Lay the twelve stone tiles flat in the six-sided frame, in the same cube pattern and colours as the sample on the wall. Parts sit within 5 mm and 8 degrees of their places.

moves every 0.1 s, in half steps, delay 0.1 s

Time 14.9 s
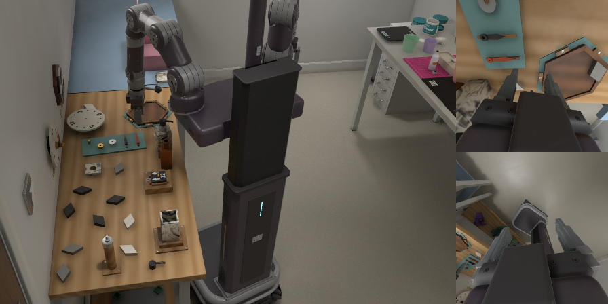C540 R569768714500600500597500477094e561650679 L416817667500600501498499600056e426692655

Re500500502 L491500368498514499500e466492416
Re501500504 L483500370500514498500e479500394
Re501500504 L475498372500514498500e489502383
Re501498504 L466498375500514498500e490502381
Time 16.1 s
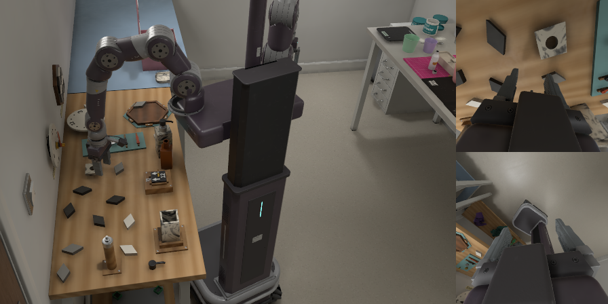C540 R569768714500600500597500477094e561649680 L390819591501600501528499596056e412695596

L437512415496510501500
L456510443
L473508468499502502500
L486506485499502502500
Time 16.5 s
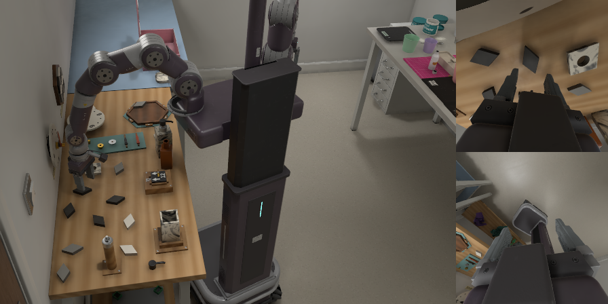C540 R569767714500600500597500477094e561649680 L378822576501600501534499594056e408703584

hold
L500500500
hold
hold
hold
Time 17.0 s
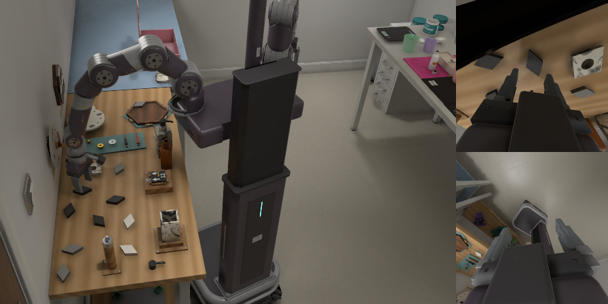C540 R569768714500600500597500477094e561649680 L377823575500600500534500594056e408704584

hold
L502500501
hold
L500498502
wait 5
L502508501
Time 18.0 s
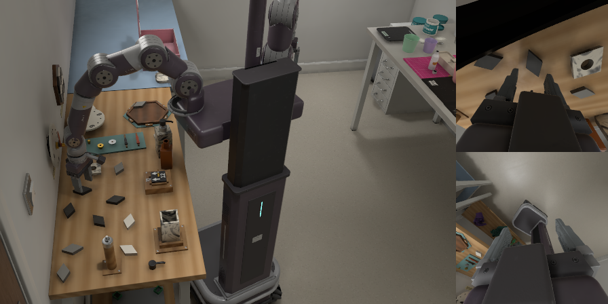C540 R569768714500600500597500477094e561649680 L377823575500600500534500594056e408704584

L500518502500498500500
L501526504
L501528504
L500524502
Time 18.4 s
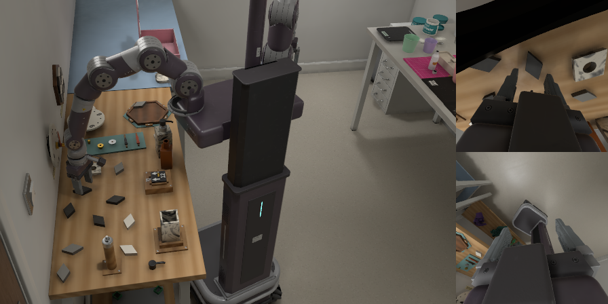C540 R569768714500600500597500477094e561649680 L377828576500600500534500594056e407709584

L502516500
L502508500
hold
L500500500
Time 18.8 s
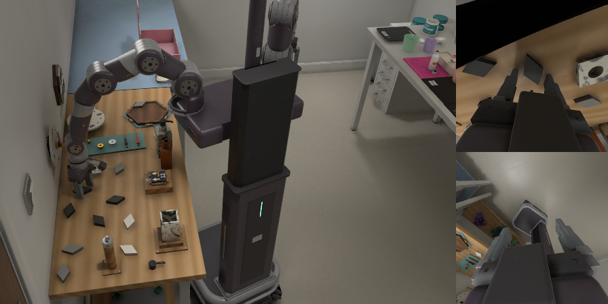C540 R569768714500600500597500477094e561649680 L377831576500600500534500594056e406711584

L500500500500498500471
hold
L502498501500500500500
hold
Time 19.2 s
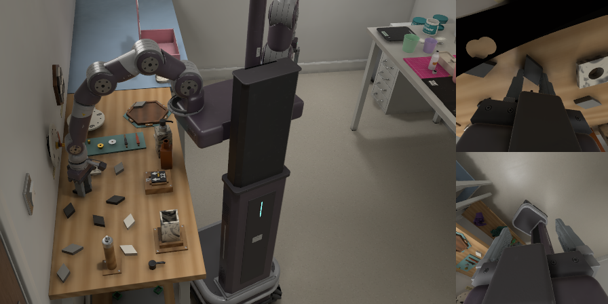C540 R569768714500600500597500477094e561649680 L377831576500600500533500594035e406711584

hold
hold
L502486500
L502474501
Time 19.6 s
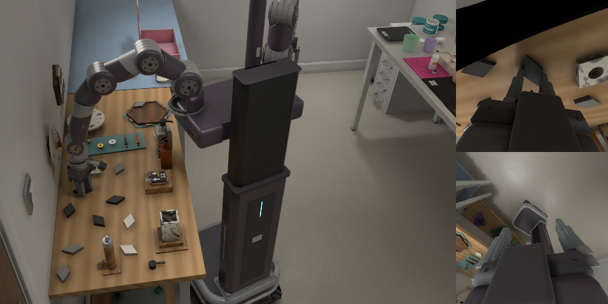C540 R569768714500600500597500477094e561649680 L377830576500600500533500594035e406710584

L506458507
L515446517500502500500
L530442538500506498500
L547448562500510498500
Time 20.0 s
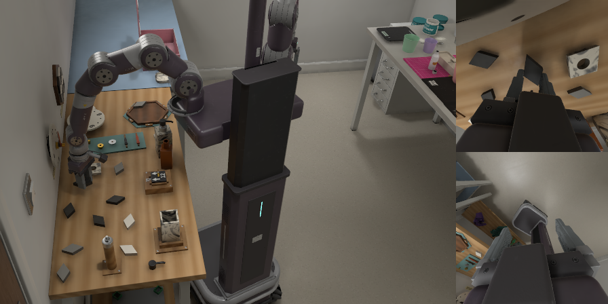C540 R569767714500600500597500477094e561649680 L380820580500600500535500594035e409700588

L559462586502512500500
L568478602502514500500
L568490611502516500500
L565496616501518498500
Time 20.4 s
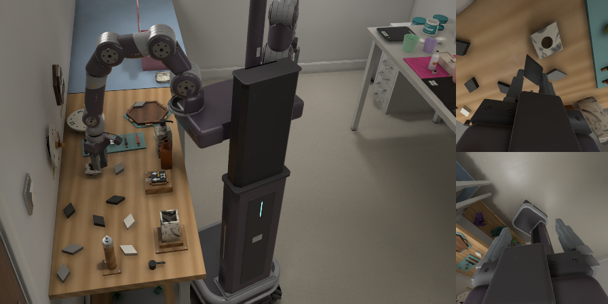C540 R569768714500600500597500477094e561649680 L393815601500600500544501590035e414691602

L561498618501516498500
L556500620502516500500
L552500621502516500500
L548500622502516500500
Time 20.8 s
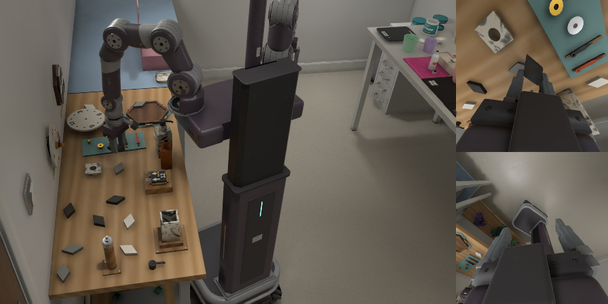C540 R569768714500600500597500477094e561649680 L405815626500600499555500584035e418689622

L542500623502516500500e542502592
Re500502498 L535500627502518500500e547508587
L529502631502518500500
L527506629502516500500
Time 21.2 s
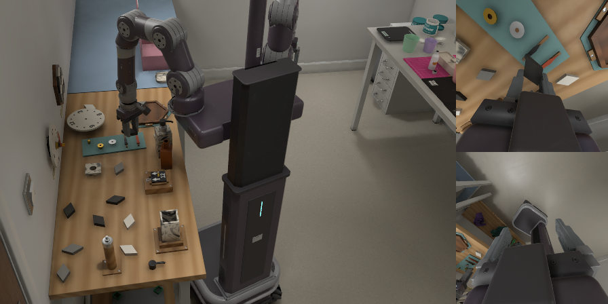C540 R569768714500600500597500477094e561649680 L413815653500600499565501576035e427690641

L521512631502516500500
L516516628502516500500
L512518612502514500500
L507520593504510499500
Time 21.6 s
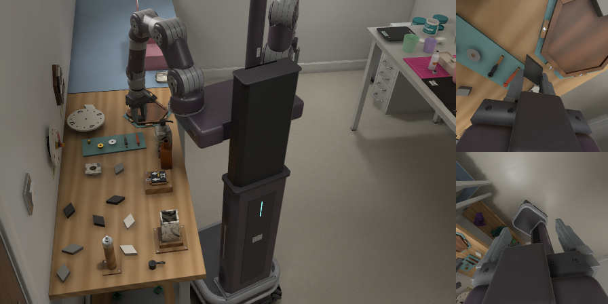C540 R569768714500600500597500477094e561649680 L417818680500600499573501569035e434698656

L503518561504506499500
L502516532502504500500
L500512515
L499508504
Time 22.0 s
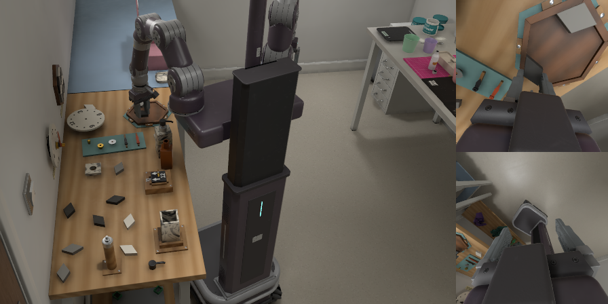C540 R569768714500600500597500477094e561649680 L418822689500600500575500566035e435703661

hold
hold
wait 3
L501498496
hold
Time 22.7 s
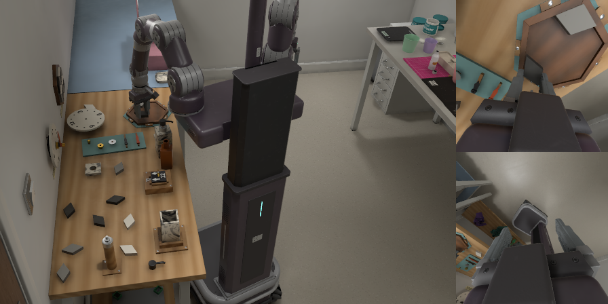C540 R569768714500600500597500477094e561649680 L418823689500600500575500566035e435704661

hold
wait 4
L500502498
L500506498
L500508498
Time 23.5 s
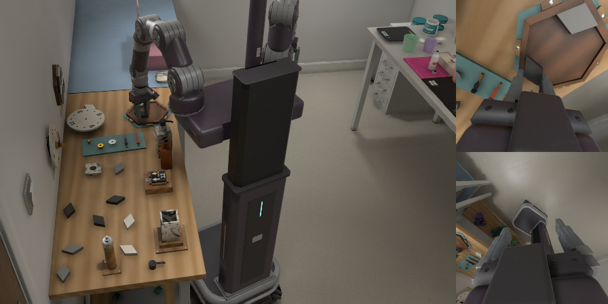C540 R569768714500600500597500477094e561649680 L418823689500600500575500566035e435704661

L500510498500502502500
L500510498
L500510500
L500510500
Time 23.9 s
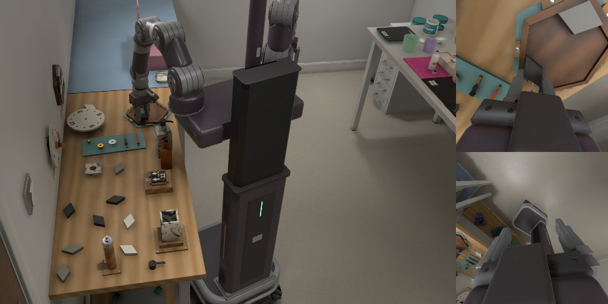C540 R569768714500600500597500477094e561649680 L417826689500600500575500566035e435707662

L500508498
L499508494
L499506494
L499502496
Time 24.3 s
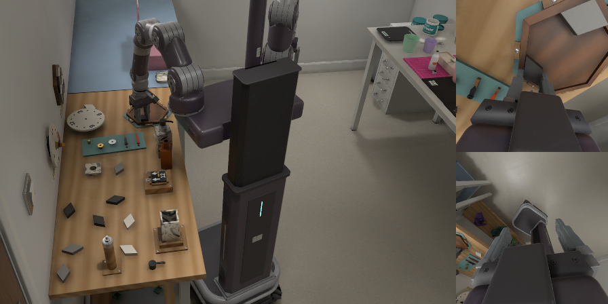C540 R569768714500600500597500477094e561649680 L417828688500600500575500566035e434708662

L499500496500500500510
L501498496500500500508
L501498498
hold
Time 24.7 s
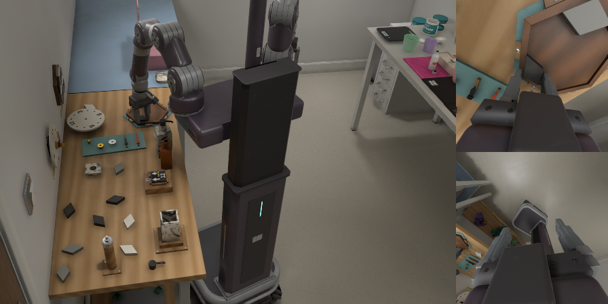C540 R569768714500600500597500477094e561649680 L417828688500600500575500566043e434708662

hold
hold
L500488498
L499478496
L500468492
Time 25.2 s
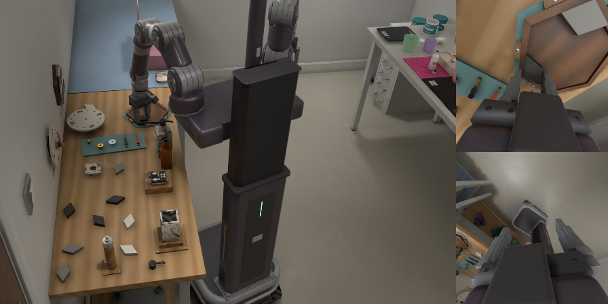C540 R569768714500600500597500477094e561649680 L417826688499600500575500566043e434706661

L500464484500502500513
L494470462500506500500
L490482437500508498500
L484490405500512498500
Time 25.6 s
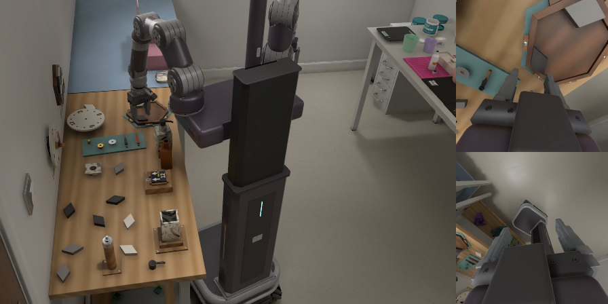C540 R569768714500600500597500477094e561649680 L416820680500600500578500563056e433699656

L480496381500514500500
L478500367500516500500
L479500363500518500500
L479498363500518500500
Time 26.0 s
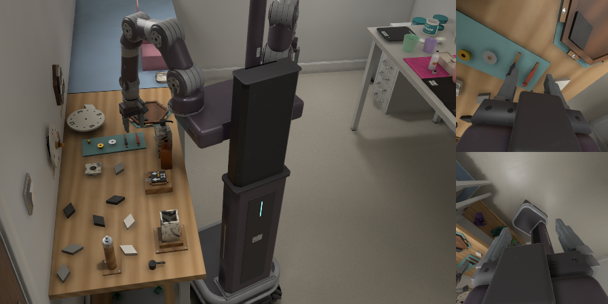C540 R569768714500600500597500477094e561650680 L411820653500600501585499553056e424695642

L477500363498518500500
Re500500502 L477502363498518500500e468498401
L480504367498518500500e474500397
Re500500502 L482506381500516500500e482506406
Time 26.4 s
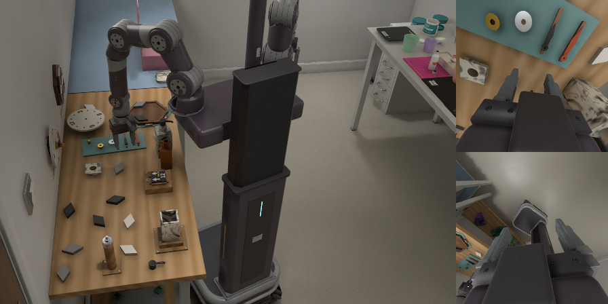C540 R569768714500600500597500477094e561649680 L406820625500600500591500541056e417694621

Re500500502 L483508403500512500500e496512420
L487508433500508500500e503510446
Re500502500 L496510460e503512470
L498508484498502500500
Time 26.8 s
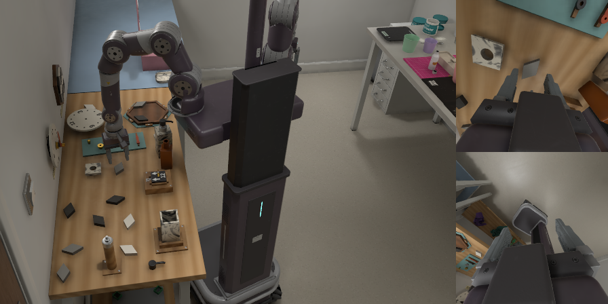C540 R569768714500600500597500477094e561649680 L404822609501600501594499535056e417697608

L499504494
hold
L500500500
hold
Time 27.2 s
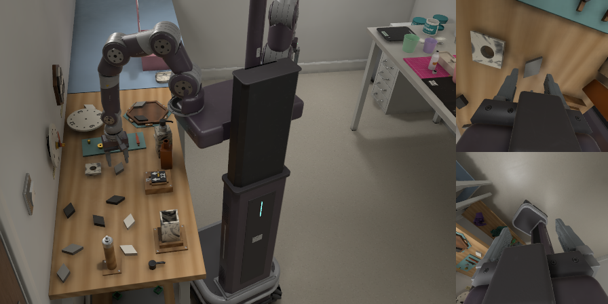C540 R569768714500600500597500477094e561649680 L403823609500600500594500535056e417697608

hold
hold
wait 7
L500508502
L501520504
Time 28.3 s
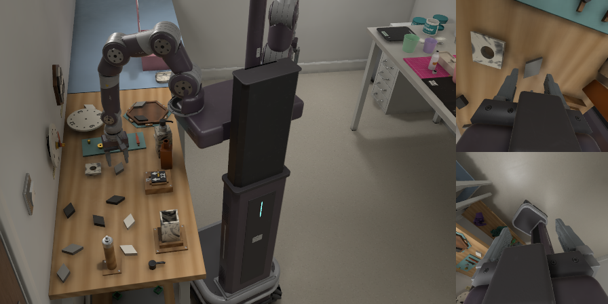C540 R569768714500600500597500477094e561649680 L403823609500600500594500535056e416698608

Re500500502 L501528504e499530502
Re501500504 L501530504e505532503
L500526502e500526502
Re500502500 L500518500e498518500
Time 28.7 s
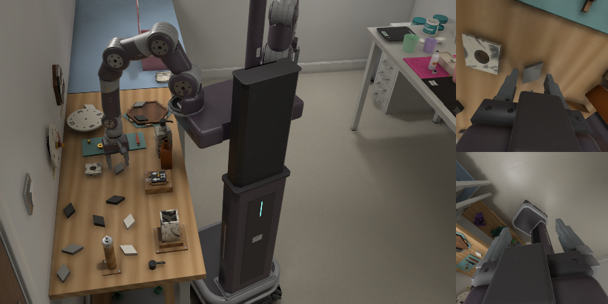C540 R569768714500600500597500477094e561649680 L403829610501600500594499535056e416703608

L500508500
L500502500
hold
hold
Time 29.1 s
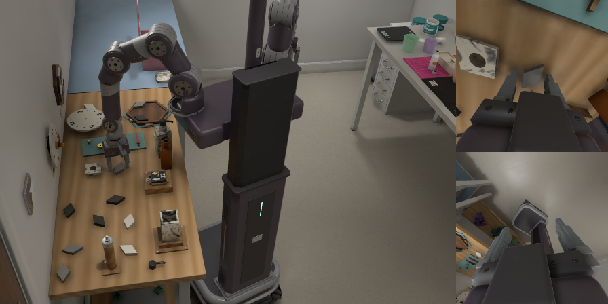C540 R569768714500600500597500477094e561649680 L403832610500600500594500535056e416706609

L502498500500500500471
hold
hold
hold
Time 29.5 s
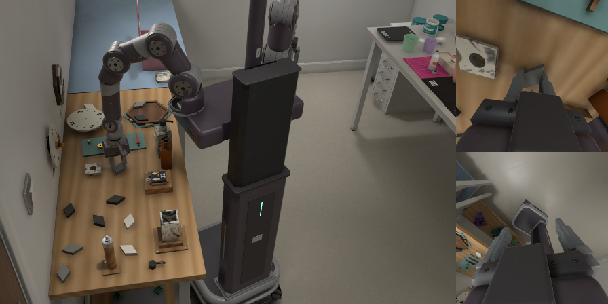C540 R569768714500600500597500477094e561649680 L403832610500600500594500535035e416706609

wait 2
L500486500
L500472502
L504456509500502500500
L510446524500506500500
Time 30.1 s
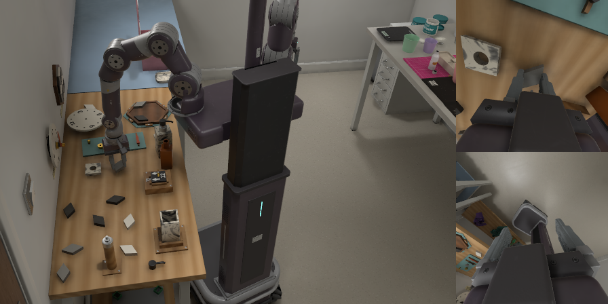C540 R569768714500600500597500477094e561649680 L403826611500600500594500534035e418701609

L518444553500514500500
L528450584500520500500
L537468610500526500500
L541486626501530498500
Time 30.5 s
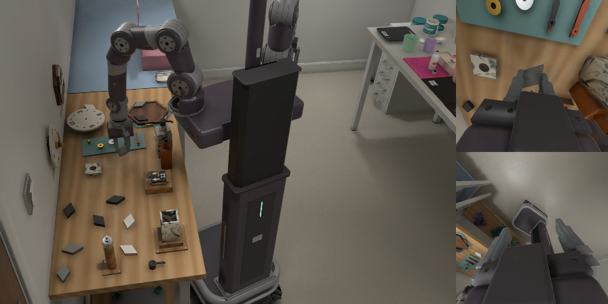C540 R569768714500600500597500477094e561649680 L409816627499600499598501521035e425691622

L543496634501532498500
L545500635502532500500
L547500635504532499500
L545500635504532499500
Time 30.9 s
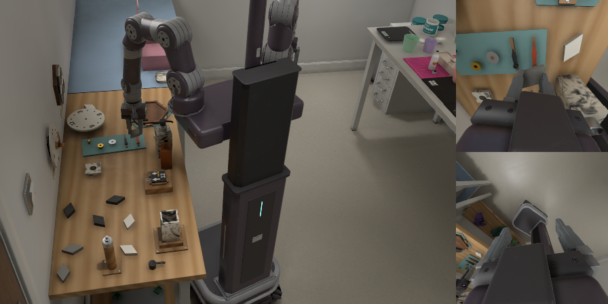C540 R569768714500600500597500477094e561649680 L418816656499600499600501498035e434692641

L546504637501532498500
L543508634501530498500
L539514620503528497500
L534518599504524499500
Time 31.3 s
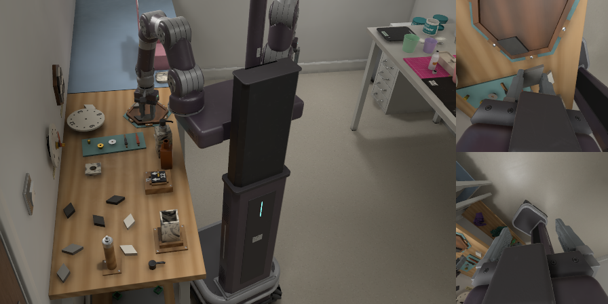C540 R569768714500600500597500477094e561649680 L427818684500600499597500476035e442698657

L523520566504516499500
L512518538502508500500
L504514517502504500500
L501510504
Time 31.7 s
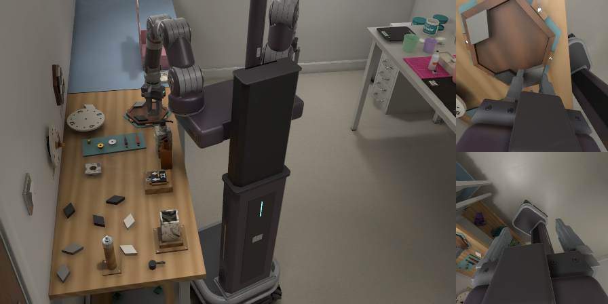C540 R569768714500600500597500477094e561649680 L430822694500600500595500468035e445704662

hold
hold
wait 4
L499498496
hold
